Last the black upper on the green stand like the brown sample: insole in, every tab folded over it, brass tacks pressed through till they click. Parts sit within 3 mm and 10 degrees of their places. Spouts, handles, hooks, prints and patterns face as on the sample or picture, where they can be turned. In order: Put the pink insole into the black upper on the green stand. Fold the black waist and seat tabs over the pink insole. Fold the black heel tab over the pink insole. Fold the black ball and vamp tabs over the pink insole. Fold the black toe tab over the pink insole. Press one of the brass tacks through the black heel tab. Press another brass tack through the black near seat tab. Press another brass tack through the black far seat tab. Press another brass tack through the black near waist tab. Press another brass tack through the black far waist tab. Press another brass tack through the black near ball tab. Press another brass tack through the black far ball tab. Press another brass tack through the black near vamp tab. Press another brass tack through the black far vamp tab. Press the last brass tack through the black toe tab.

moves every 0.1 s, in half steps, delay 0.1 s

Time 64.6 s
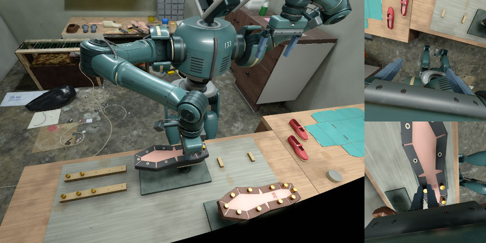C547 R515628330500600500478501598011e449565366 L592575409500600500402500478110e653542446

R500500500500500500500
hold
R500496500
R496484499
R483472495
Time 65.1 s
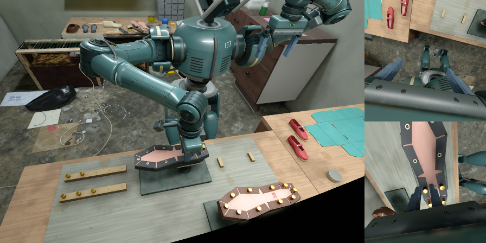C547 R515627330500600500478500598023e449565366 L592575409500600500402500478110e653542446

R448476486
R412488479
R391498473e438510535
R388500471
R388500471
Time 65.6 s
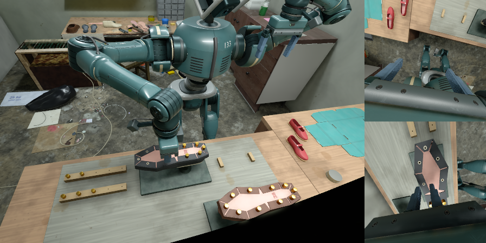C547 R496623325501600500478500598023e439566371 L592575409500600500402500478110e653542446

R389500473
R389504473
R391512473
R397532474e472516524
R403552477
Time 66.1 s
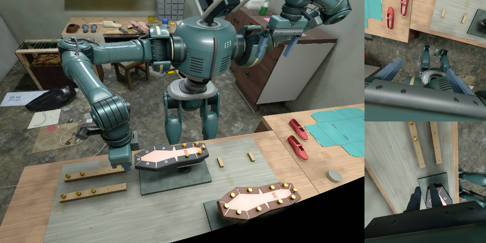C547 R468625317501600500478500598023e426571379 L592575409500600500402500478110e653542446

R410566477
R412574479
R416574478
R422570479
R438556484
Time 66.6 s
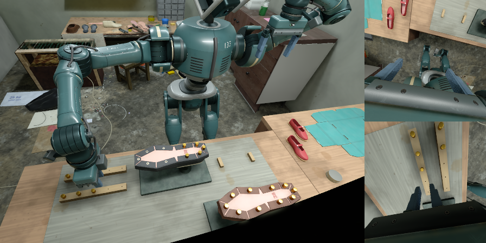C547 R445643311501600500478500598023e422578382 L592575409500600500402500478110e653542446

R457538490498500502500
R478518494
hold
R500500500500500500500
hold
hold
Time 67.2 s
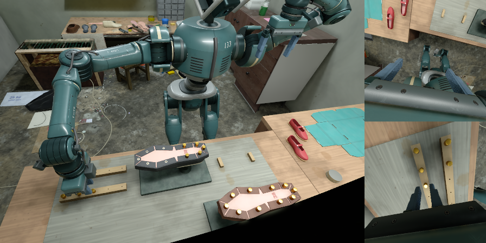C547 R437650309500600500478500598023e422581382 L592575409500600500402500478110e653542446

R502514500
R502528500
R502532500
R502526500
R500518500
R500510500
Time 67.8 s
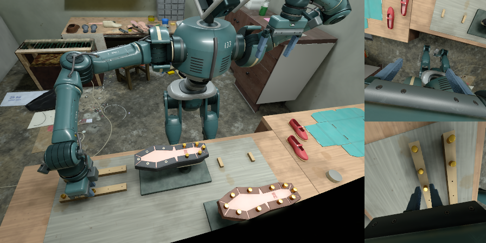C547 R437655309500600500478500598023e423583381 L592575409500600500402500478110e653542446

hold
hold
R500500500500500500478
hold
hold
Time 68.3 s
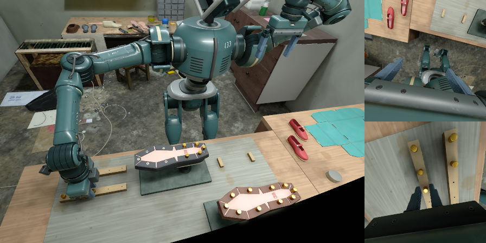C547 R437656309500600500478500598017e423583381 L592575409500600500402500478110e653542446

hold
R500498500
R500486500
R502468502
R509444504
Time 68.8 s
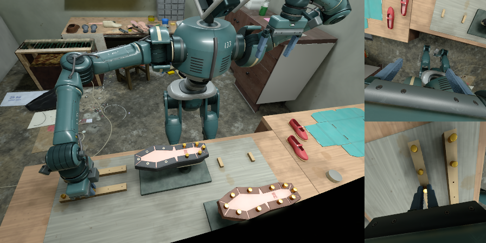C547 R437656309500600500478500598011e423583381 L592575409500600500402500478110e653542446

R520424510e494468511
R543420520
R563424530
R572430534
R572432534
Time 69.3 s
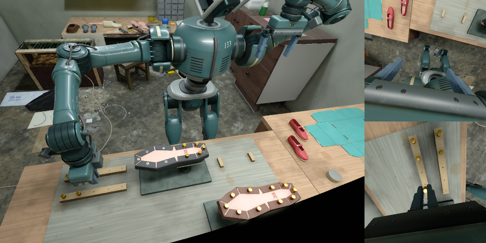C547 R446638313500600499478501598011e421577384 L592575409501600500402500478110e653542446

R577434536
R581440537
R587454540
R590470541e518478486
R594486542e521476484
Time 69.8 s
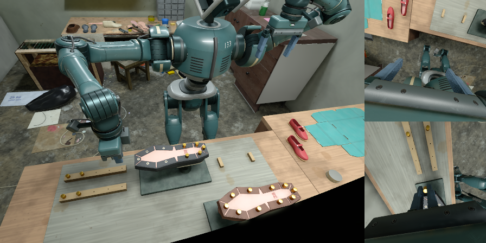C547 R466622323500600500478500598011e422572384 L592575409500600500402500478110e653542446

R597496544e525478481
R595502544
R586502540
R563502530
R541502520
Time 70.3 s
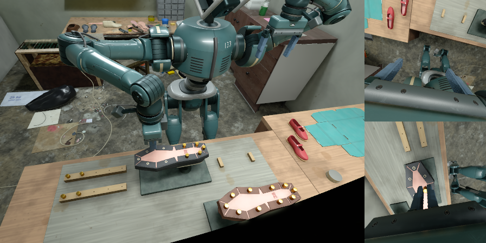C547 R489620334499600500478500598011e429566379 L592575409500600500402500478110e653542446

R520500510
hold
hold
hold
hold
R502510500
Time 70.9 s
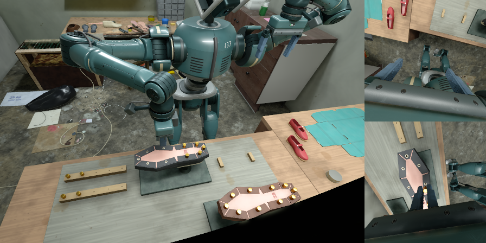C547 R495621337500600500478500598011e431566377 L592575409500600500402500478110e653542446

R502518500
R500520500
R500516500
R500518500
R500524500
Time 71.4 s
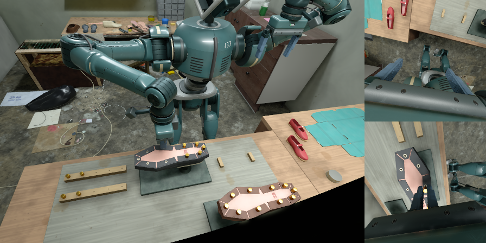C547 R495624337500600500478500598011e431567377 L592575409500600500402500478110e653542446

R500528500
R500528500
R500526500
R500522500
R500512500e502496500
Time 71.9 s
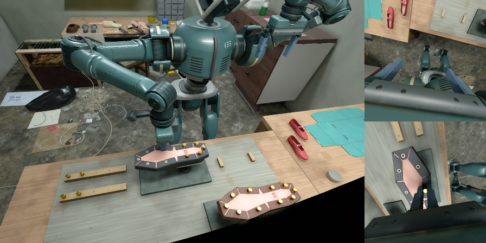C547 R495628337500600499478501598011e431568376 L592575409500600500402500478110e653542446

R500504500
hold
hold
hold
R500502500500500500512
hold
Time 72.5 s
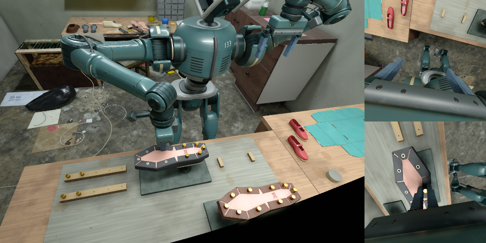C547 R495628337500600500478500598011e431567376 L592575409500600500402500478110e653542446

hold
hold
R498492500
R496478499
R473472495
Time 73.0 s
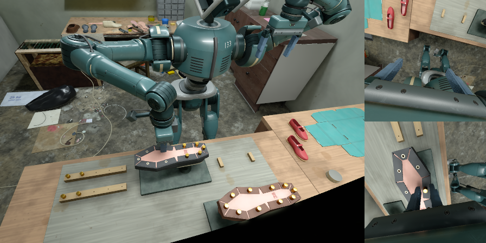C547 R495627337500600500478500598023e431567377 L592575409500600500402500478110e653542446

R436482488
R407494484
R397498484
R395502484
R396508482e462520544
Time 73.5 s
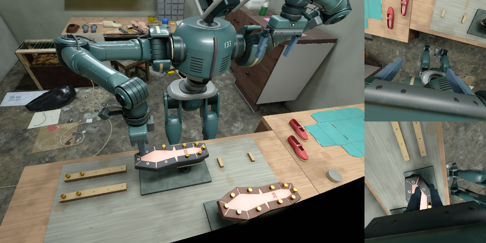C547 R476623334500600500478500598023e422571384 L592575409500600500402500478110e653542446

R399522484
R403536483
R405548484
R409554486
R411556485
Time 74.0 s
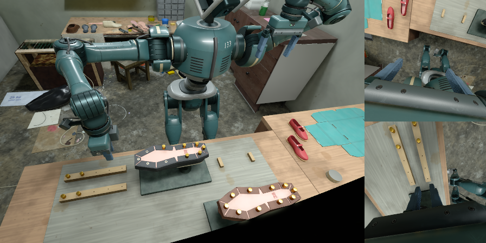C547 R450631329500600500478500598023e414578394 L592575409500600500402500478110e653542446

R411558485
R411556485
R414554487
R426546488
R447534490
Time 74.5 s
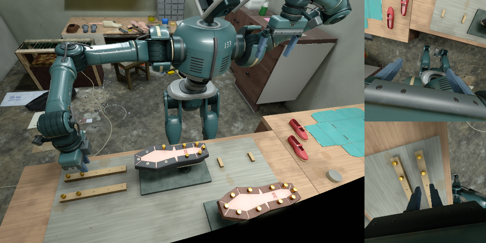C547 R430645326500600500478500598023e411583398 L592575409500600500402500478110e653542446

R470518494
R487508498
hold
hold
hold
hold
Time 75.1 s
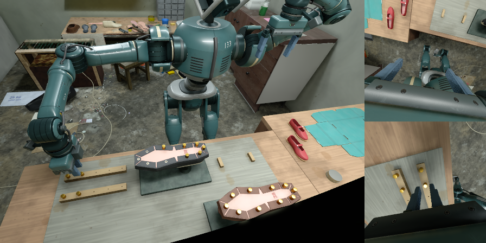C547 R422650324500600500478500598023e411584398 L592575409500600500402500478110e653542446

R502514498
R502526498
R500532500
R500526500e503498495
R500518502e503492495
R502508500e501498496
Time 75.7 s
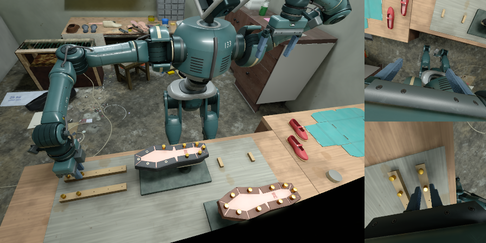C547 R422655324500600500478500598023e411585397 L592575409501600500402500478110e653542446

R500504500
hold
hold
R500500500500500500478
hold
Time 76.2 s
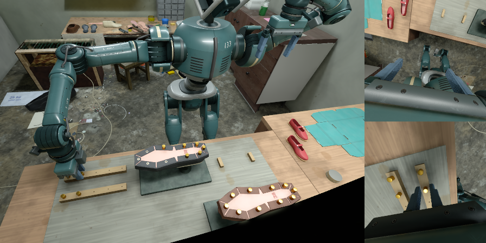C547 R422656324500600500478500598023e411584397 L592575409500600500402500478110e653542446

hold
hold
R500496500
R500482500
R504462499
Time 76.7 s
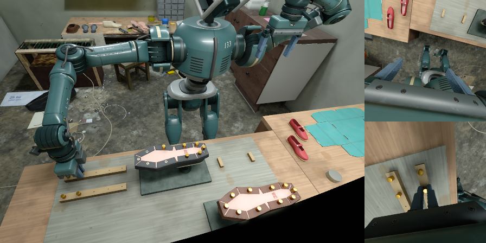C547 R422656324500600500478500598011e411584397 L592575409500600500402500478110e653542446

R520440500
R541424500
R567422499
R587432499
R600438498
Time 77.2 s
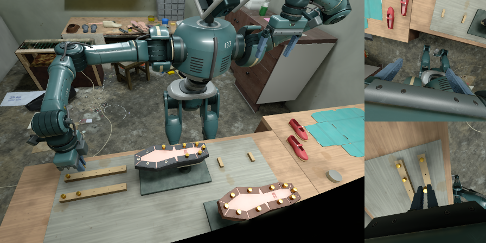C547 R430641324500600499478501598011e411582397 L592575409501600500402500478110e653542446

R602438498e524464467
R602440500
R602442500
R606454499
R610464498
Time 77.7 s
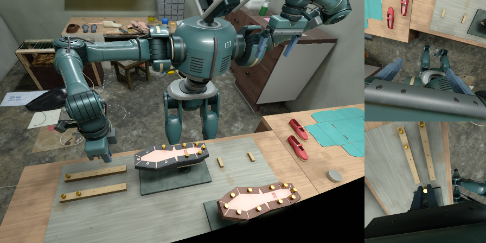C547 R456625324500600500478500598011e418574389 L592575409501600500402500478110e653542446

R614480498
R616492497e556470452
R614502498e562472451
R606502499e560478455
R582502500e548488466
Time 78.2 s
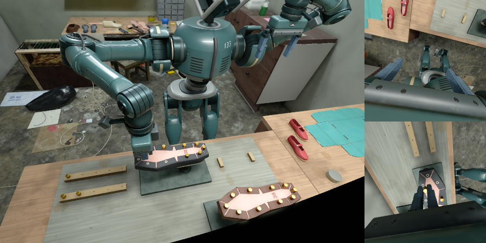C547 R485620324499600500478500598011e431566377 L592575409501600500402500478110e653542446

R555500499e533492479
R526500499
hold
hold
R500500500
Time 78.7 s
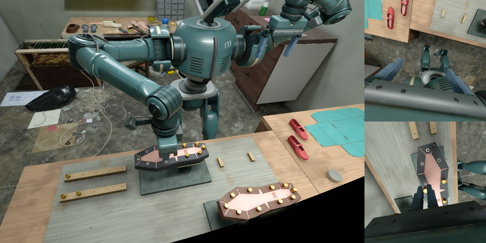C547 R498621324500600500478500598011e439564371 L592575409501600500402500478110e653542446

hold
hold
R498508500
R498516502
R498520502
R500516500
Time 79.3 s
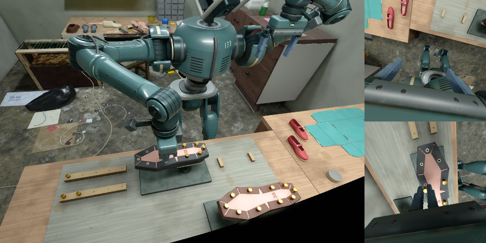C547 R498623324500600500478500598011e439565371 L592575409500600500402500478110e653542446

R500520498
R500524500
R500528500
R500528500
R500524500
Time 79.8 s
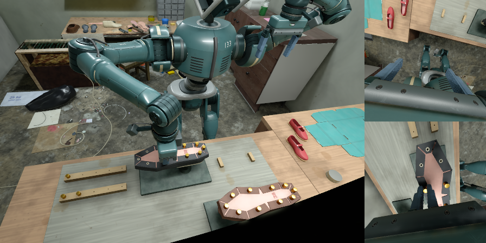C547 R498627324500600499478501598011e439567371 L592575409500600500402500478110e653542446

R500518500
R500510500502500500500
R500504500
R500502500
hold
hold
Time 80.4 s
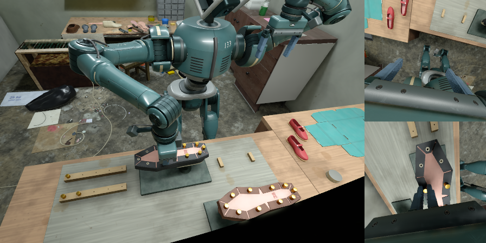C547 R498628324500600500478500598011e439567371 L592575409500600500402500478110e653542446

R500502500500500500512
hold
hold
hold
R498490500
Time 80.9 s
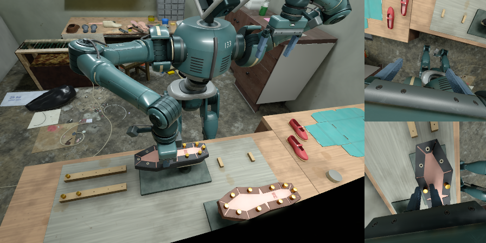C547 R498628324500600500478500598023e439567371 L592575409500600500402500478110e653542446

R494476499
R472472493
R438482486
R410492479e459504531
R397498476
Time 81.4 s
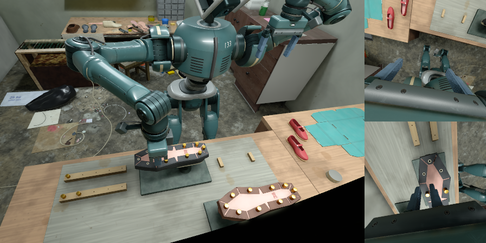C547 R489624322500600500478500598023e435567373 L592575409500600500402500478110e653542446

R397502476
R397510476
R400522477
R404536478
R408548478
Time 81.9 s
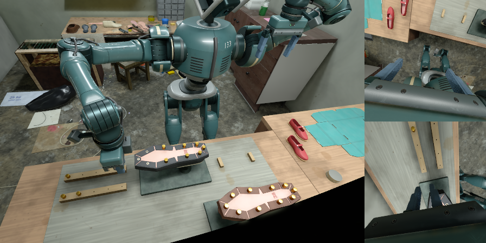C547 R463626316500600500478500598023e426571380 L592575409500600500402500478110e653542446

R410554477
R412556479e489518508
R414556480
R414556480
R414554480
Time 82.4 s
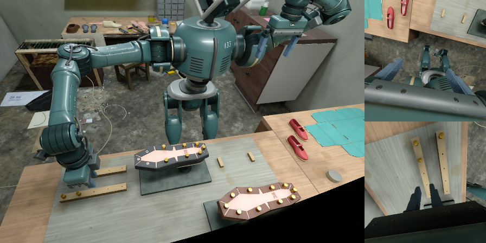C547 R440640310500600500478500598023e422577383 L592575409500600500402500478110e653542446

R427546482
R448534486
R472520491
hold
R498500498
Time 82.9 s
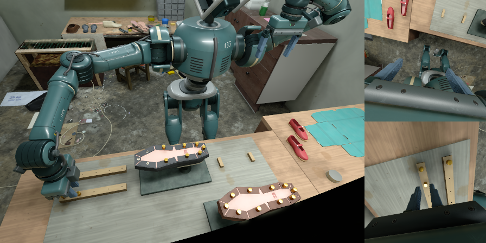C547 R426650307500600500478500598023e423582381 L592575409500600500402500478110e653542446

hold
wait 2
R500514502
R500528502
R498534500
R500526498
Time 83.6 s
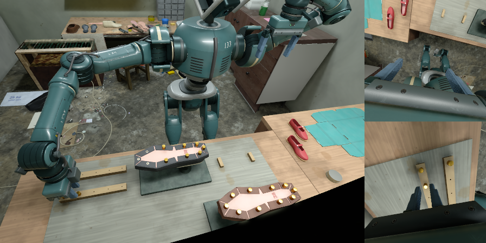C547 R426652307500600500478500598023e423583381 L592575409500600500402500478110e653542446

R500518500
R502510500
hold
hold
R500500500500500500478
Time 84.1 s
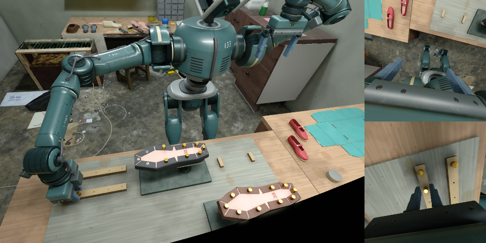C547 R426657307500600500478500598023e424585380 L592575409500600500402500478110e653542446

hold
hold
hold
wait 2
R500496500
R500484500
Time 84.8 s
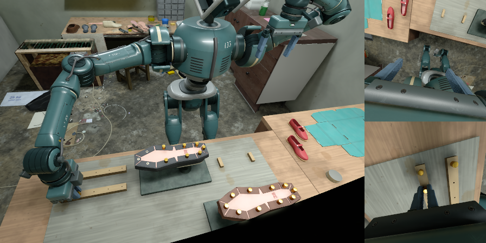C547 R426657307500600500478500598011e424585380 L592575409500600500402500478110e653542446

R502464502
R516440509
R534424516e487466519
R558424527
R577434536
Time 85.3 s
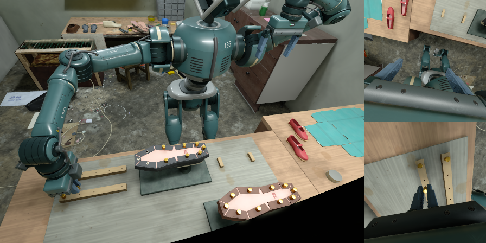C547 R429645308500600500478500598011e421580383 L592575409501600500402500478110e653542446

R586440542
R588440542
R590440541
R592444541
R594452542e511474494
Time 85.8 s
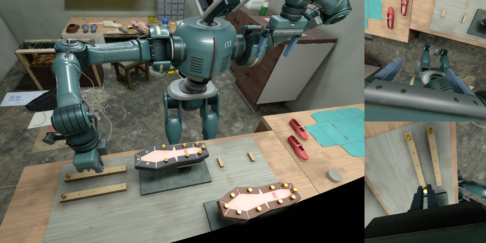C547 R450629318500600499478500598011e419575387 L592575409500600500402500478110e653542446

R597462544
R598478543
R594490542
R572498533
R549500521
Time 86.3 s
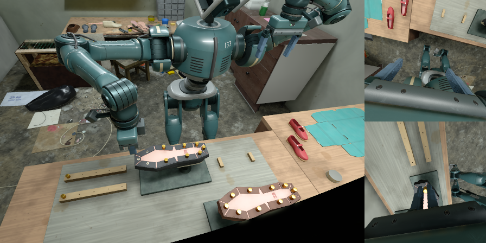C547 R475621330499600500478500598011e423570384 L592575409500600500402500478110e653542446

R525502511
hold
hold
hold
hold
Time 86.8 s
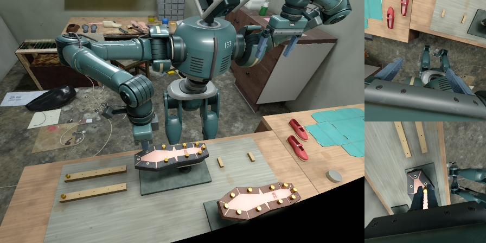C547 R481621333500600500478500598011e425569382 L592575409501600500402500478110e653542446

R498508500
R498516500
R498520500
R500518500
R500520500
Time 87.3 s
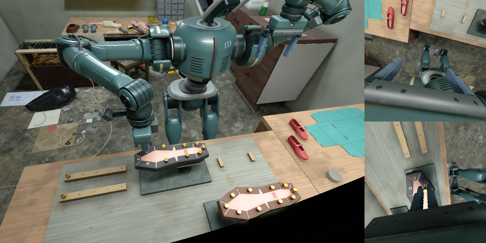C547 R481624333500600500478500598011e424570382 L592575409500600500402500478110e653542446

R500522500e500500500
R500526500
R500528500
R500526500
hold
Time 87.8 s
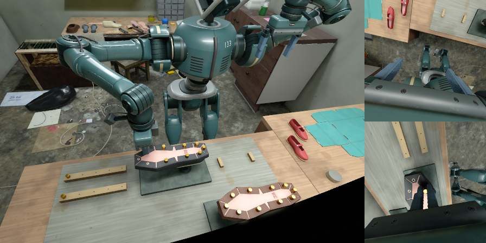C547 R481628333500600499478501598011e424570382 L592575409500600500402500478110e653542446

R500510500
R500504500
R500502500
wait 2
R500502500500500500512
hold
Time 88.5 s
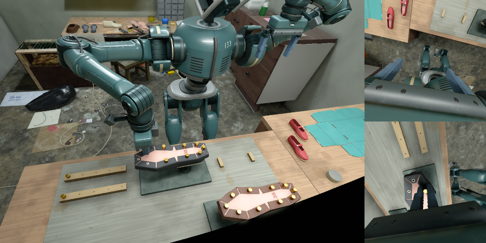C547 R481628333500600500478500598011e424571382 L592575409500600500402500478110e653542446

hold
hold
R496490499
R491476498
R466472495
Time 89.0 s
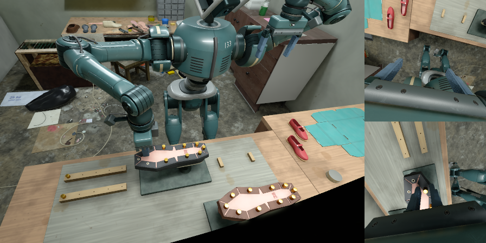C547 R481628333500600500478500598023e424571382 L592575409500600500402500478110e653542446

R429482490
R399500486
R389516484
R391532483
R395544484e475520536
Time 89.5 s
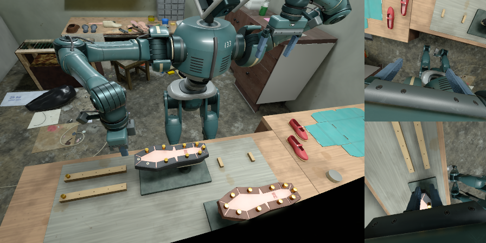C547 R462625330500600500478500598023e417575390 L592575409500600500402500478110e653542446

R397550484e480518531
R397548484
R397552486
R397552486
R399550484
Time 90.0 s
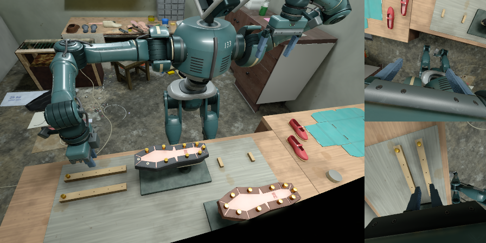C547 R436637326501600500478500598023e412581397 L592575409500600500402500478110e653542446

R401548483
R414542487
R435532491
R464518493
R485506497
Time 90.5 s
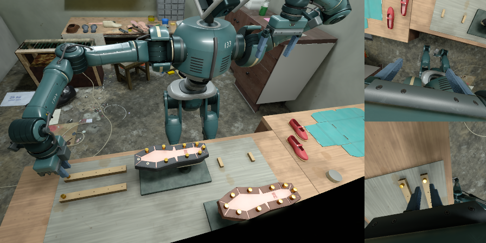C547 R412649322501600500478500598023e412584396 L592575409500600500402500478110e653542446

hold
R500500500
hold
hold
R502514500
R502528502
